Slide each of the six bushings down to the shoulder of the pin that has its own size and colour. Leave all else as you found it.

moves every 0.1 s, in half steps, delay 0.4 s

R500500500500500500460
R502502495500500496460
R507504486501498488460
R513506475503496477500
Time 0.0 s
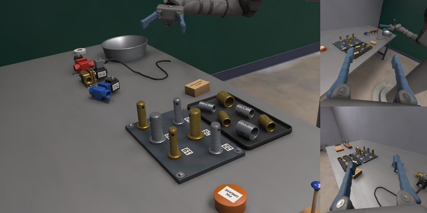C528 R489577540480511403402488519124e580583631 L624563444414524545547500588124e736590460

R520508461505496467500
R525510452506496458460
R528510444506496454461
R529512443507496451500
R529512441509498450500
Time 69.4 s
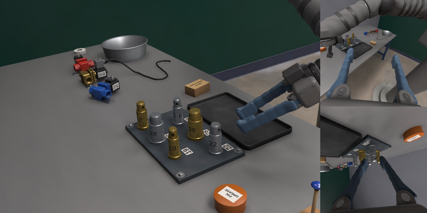C528 R533598413419557512485500401039e568528480 L624564444414524545547499588124e736590460

R511490500
hold
hold
R500500500
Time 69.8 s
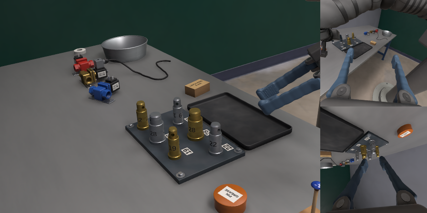C528 R542588412419557513484500401039e573520478 L624563444414524545547500588124e736590460

hold
hold
hold
hold
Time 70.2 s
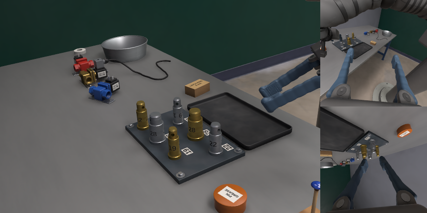C528 R543587412419557513484500401039e574519478 L624563444414524545547500588124e736590460

hold
hold
hold
hold
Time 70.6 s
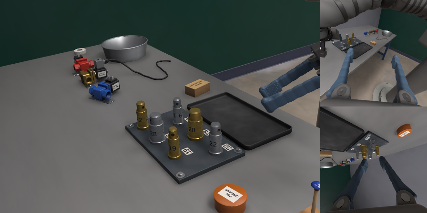C528 R543587412419557513484500401039e574519478 L624564444414524545547500588124e736590460

hold
hold
hold
hold
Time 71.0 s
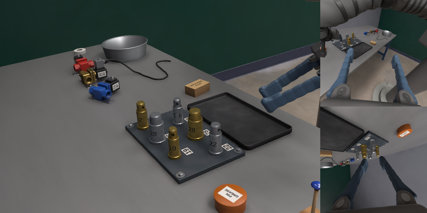C528 R543587412419557513484500401039e574519478 L624564444414524545547500588124e736590460

done
